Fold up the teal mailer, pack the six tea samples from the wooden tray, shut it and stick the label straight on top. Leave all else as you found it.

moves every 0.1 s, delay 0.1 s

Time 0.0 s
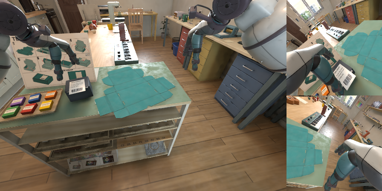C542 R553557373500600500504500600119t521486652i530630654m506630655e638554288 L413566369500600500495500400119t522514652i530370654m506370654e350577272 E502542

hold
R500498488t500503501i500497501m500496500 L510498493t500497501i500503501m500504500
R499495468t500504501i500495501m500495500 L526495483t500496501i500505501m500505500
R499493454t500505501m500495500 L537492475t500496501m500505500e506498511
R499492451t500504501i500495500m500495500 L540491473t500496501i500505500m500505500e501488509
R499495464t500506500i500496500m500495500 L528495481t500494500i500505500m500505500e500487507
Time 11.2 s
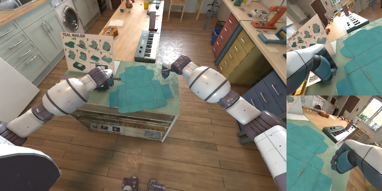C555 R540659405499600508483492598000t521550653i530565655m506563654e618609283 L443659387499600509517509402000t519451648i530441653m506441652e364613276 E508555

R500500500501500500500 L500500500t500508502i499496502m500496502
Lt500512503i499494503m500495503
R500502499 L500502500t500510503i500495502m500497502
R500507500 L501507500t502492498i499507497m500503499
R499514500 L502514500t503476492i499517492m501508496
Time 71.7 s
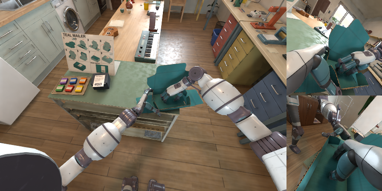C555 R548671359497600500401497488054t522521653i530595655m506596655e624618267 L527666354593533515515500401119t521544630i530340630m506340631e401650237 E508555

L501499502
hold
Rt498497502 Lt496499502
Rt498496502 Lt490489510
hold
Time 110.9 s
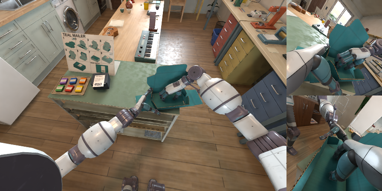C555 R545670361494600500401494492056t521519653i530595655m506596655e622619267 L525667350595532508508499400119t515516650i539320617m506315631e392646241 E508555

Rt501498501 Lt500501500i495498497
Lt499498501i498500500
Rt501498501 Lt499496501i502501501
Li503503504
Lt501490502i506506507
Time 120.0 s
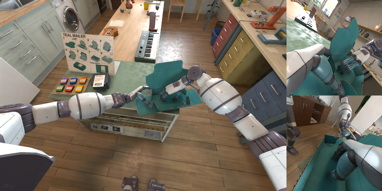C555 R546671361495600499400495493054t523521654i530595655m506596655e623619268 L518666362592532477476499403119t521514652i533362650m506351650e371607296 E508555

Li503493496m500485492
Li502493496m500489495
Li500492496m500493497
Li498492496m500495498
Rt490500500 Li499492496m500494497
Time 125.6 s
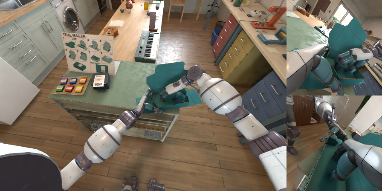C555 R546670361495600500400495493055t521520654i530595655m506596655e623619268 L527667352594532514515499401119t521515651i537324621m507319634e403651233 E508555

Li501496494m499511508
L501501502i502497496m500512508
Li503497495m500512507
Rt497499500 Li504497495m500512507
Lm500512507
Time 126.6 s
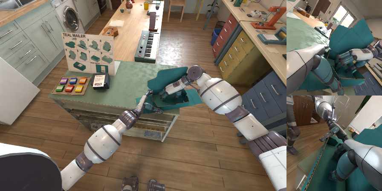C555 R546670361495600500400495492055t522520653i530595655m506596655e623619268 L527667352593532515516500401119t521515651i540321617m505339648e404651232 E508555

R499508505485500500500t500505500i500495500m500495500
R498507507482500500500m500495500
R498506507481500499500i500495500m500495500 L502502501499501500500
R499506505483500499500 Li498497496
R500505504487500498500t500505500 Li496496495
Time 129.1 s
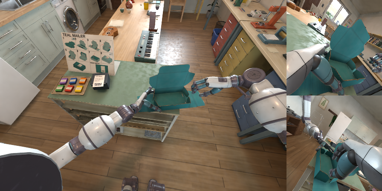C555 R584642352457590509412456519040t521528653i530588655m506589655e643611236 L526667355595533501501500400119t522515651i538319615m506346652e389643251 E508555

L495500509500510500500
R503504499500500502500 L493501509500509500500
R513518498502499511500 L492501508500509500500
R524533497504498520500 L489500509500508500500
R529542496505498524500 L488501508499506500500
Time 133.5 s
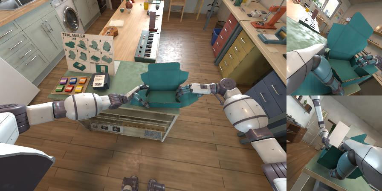C555 R564659357445583507417445511041t521527653i530588655m506588654e629624244 L512667362592533479477500403119t522517651i538322619m506349652e368604294 E508555

R488504502497500475500t500502500
R493503501498500483500
Rt500503500
R500500500t500503500
Rt500503500m500501500
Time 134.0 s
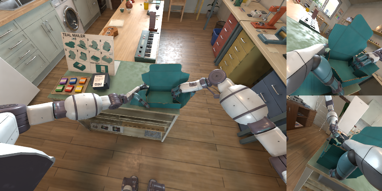C555 R561662357477597502403477513040t522527653i530588655m506588654e634617251 L513667362592533479477499403119t522517651i538322619m506349652e368604294 E508555

hold
hold
R504497499501500508500
R511494498503500519500
R524492497504501526500
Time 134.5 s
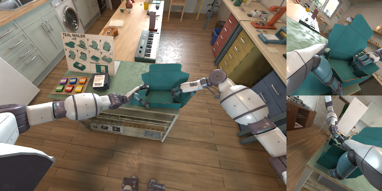C555 R561661357473596503405473513040t522528653i530588655m506588654e634617249 L513667362592533479477499403119t522517651i538322619m506349652e368604294 E508555

R536490496504501528500
R548486494503500526500t499501500
R555484493503500523500
R560487493502500516500t499500500e506495499
R560494493501499508500t500499500e511488503
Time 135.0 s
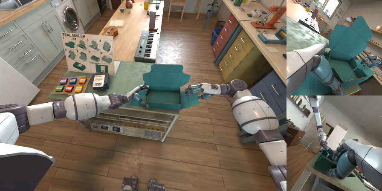C555 R580654354432573510428432510038t521530653i530588655m506588654e631623241 L513667361592533478477499403119t522516651i538322619m506350652e368604294 E508555

R556497493500499503500t500498500e511487505 L500500500500500499500
R547499494499500502500e509489505
R530499496
hold
R502500500
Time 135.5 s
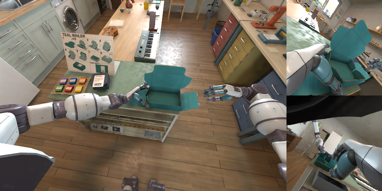C555 R605651351426566510434425510040t521528653i530588655m506588654e636618242 L513667361592532478477499403119t522516651i538322619m506350652e368605294 E508555

hold
hold
Rt500497501i499504501m500497499
Rt500486502i497517502m501482488
Rt501473501i495529501m502468465
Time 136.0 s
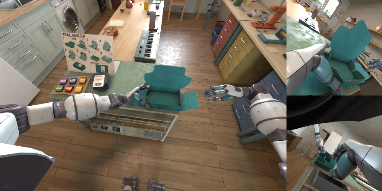C555 R606651351426567510434425510042t521526654i529590655m506587654e636618242 L513667361592532478477499403119t522516651i538322619m506350652e368605294 E508555

Rt501467499i493530499m502471450
Rt501473498i495525496m502484454
Rt500482497i497514496m501499475
Ri499506498m500500489
Rm500500496
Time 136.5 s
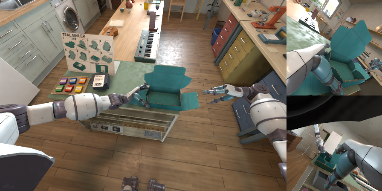C555 R606651351426567510434426510083t521488652i522626654m508555596e636617242 L513667361592532478477499403119t522516651i538322619m506350652e368605294 E508555

hold
Rt500501500i499499500
R500501500t500505501i499494501
R500502500t500508501i500491501
R500504500t500510501i500490501
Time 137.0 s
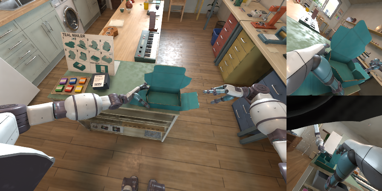C555 R606652351426567510434426510080t521489652i521624654m508555593e636618242 L513667361592532478477499403119t522516651i538322619m506350652e368605294 E508555

R500504499t500511500i500490500
R500504499t500511500i500490500
R500505500t500511500i500489500
R500506500t500511500i500489500
R499506499t500511500i500489500
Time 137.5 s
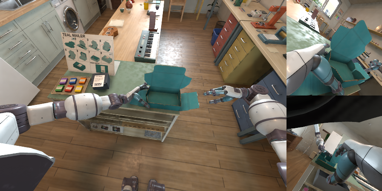C555 R606654351426567510434425510055t522506653i521608654m508555593e635618243 L513667361592532478477499403119t522516651i538322619m506350652e368605294 E508555

R499506499t500511500i500489500
R500506500t500511500i501489500
R500507500t500510500i501489500
R500508499t500509500i500495500
R500508499t500507500i500496500
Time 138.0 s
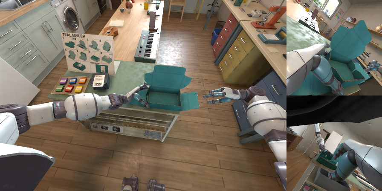C555 R605658350426567510434425510031t522522653i522591654m508554593e634619243 L513667361592532478477499403119t522516651i538322619m506350652e368605294 E508555

R500508500t500502500i500498500
R500508500t500502500
R500508499t500504499i500495499m500500499
R500507499t500499500i500501500m500500499
R500507499t500502500i500499500
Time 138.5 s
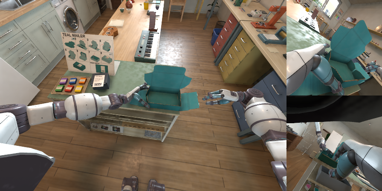C555 R605662350426567510434425510022t522528653i522587654m508554593e633620244 L513667361592532478477499403119t522516651i538322619m506350652e368605294 E508555

R500507500t500510499i501491499m500500498
R500506500t500499500i500501500m500500501
R500506500t500498500i500502500
R500505499t500495501i499505501
R500504499
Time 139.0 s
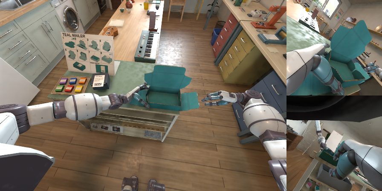C555 R605665350426567510434425510022t521529653i523587654m508554593e632621245 L513667361592532478477499403119t522516651i538322619m506350652e368605294 E508555

R500504499
R500504500
R499504500
R495506501
R489510501e497503500
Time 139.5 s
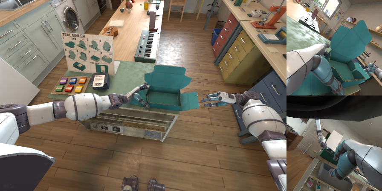C555 R605668349426567510434425510023t521528653i522588655m508554593e631622245 L513667361592532478477499403119t522516651i538322619m506350652e368605294 E508555

R480507502e496504497
R473501504e495506495
R472492504e496506493
R474486503e498504491
R476481504e499502492
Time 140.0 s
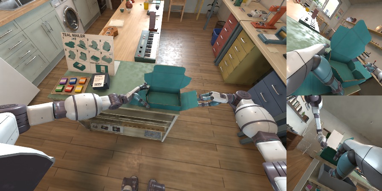C555 R593668351426567509434426510023t521528653i522588655m508554593e629624244 L513667361592532478477499403119t522516651i538322619m506350652e368605294 E508555

R478482503e499502494
R478486503e498504495
R477488503e497504496
R476491503e496504497
R477493503e495504499
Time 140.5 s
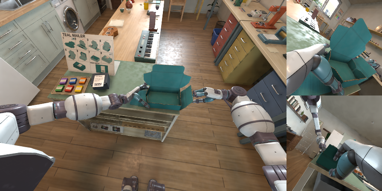C555 R580660353426567510434426510023t521528653i522588655m508554593e628626241 L513667361592532478477499403119t522516651i538322619m506350652e368605294 E508555

R477496503i500501500e494505499
R477497503e494505500
R481499503
R486500502i499503500
R488501501500500498500
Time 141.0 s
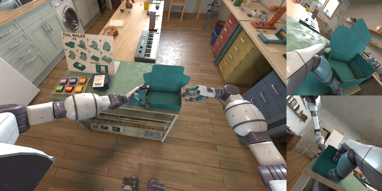C555 R570658355426567510434426510021t521528653i523584654m508554593e625628242 L512667362592532479478499403119t521516651i538322619m506350652e368604294 E508555

R488502501500500495500i499507501
R488502502500501493500i498509502
R488503501499501492500i498511502
R488504501498500489500i498513503
R489504501498500486500i498509501
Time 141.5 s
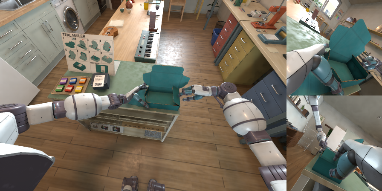C555 R565659355434575509426434511023t521528653i522588655m508554593e626627242 L512667362592532479477500403119t520518650i538322619m505349652e368604294 E508555

R491503502498500483500
R491504502498500481500i500501500 Lm501506502
R491504501498500481500i500498500e514483510
R493505500498500483500i500497500
R495505500497500484500i500496500
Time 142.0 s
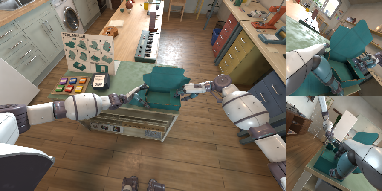C555 R561661356461592506409461513026t521528653i521594655m508554593e632621245 L513667362592532478477500403119t521517650i538322619m505350652e368605294 E508555

R496506500497500484500i501495500
R496506501498500483500i501495499
R496507501498500483500i501495499
R496506501498500484500i500496499
R496505500498500485500i500497500
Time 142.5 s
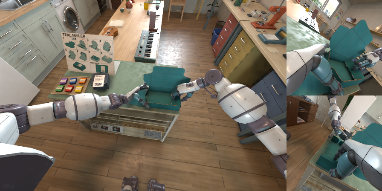C555 R560664356490600501401490514023t521528653i522589655m508554593e635615252 L513667361592532478477500403119t521517650i538322619m506350652e368605294 E508555

R498503500499500489500i500497500
hold
hold
R498503503499499498500t500501500i500499500
R496506506499499496500t500505500
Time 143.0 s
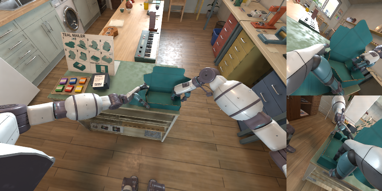C555 R559665356503600499401503514023t521528653i522588655m508554593e634613257 L513667361592532478477500403119t521517650i538322619m506350652e368605294 E508555

R498505505i500501500
R502503502t500505500
R504502500t500505500
R504503499t500505499i501493499m500500499
R504502499500500501500m500500497
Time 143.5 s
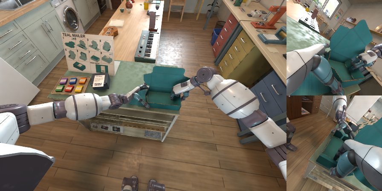C555 R559667358506600499401506513017t522535653i522589655m508554593e633613259 L513667361592532478477500403119t522517651i538322619m506350652e368605294 E508555

R504500499500500502500t500503499i501492499
R504499499501500503500t500504499m500500497
R504500500501500504500t500505499i500494499m500500498
R503500500500500504500t500506499i500494499m500500498
R503500500500500504500t501507499i501493499m500500498 Lm500505502
